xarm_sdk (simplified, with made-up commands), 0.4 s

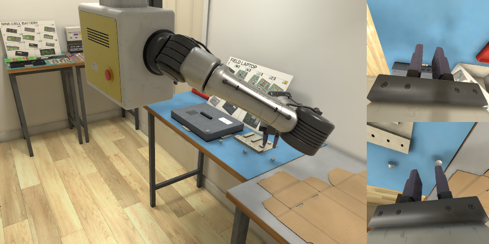R 441 -303 79, 0 1 -100, 42 -91 -1, 27. L 479 388 125, 0 0 -100, 100 -8 0, 21. Base. Camera -433 -840 624, 57 70 -44, 79 -62 3
right.set_servo_cartesian([441.5, -303.4, 78.7, -179.6, 0.0, 25.1])
right.set_gripper_position(244)
left.set_servo_cartesian([479.0, 388.4, 124.8, 179.8, 0.0, 85.4])
left.set_gripper_position(186)
base.move(0.0, 0.0, 0.0)

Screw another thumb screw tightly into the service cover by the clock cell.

right.set_servo_cartesian([448.9, -325.3, 52.6, -180.1, 0.0, 25.5])
left.set_servo_cartesian([478.6, 389.0, 124.8, 179.9, 0.0, 85.4])
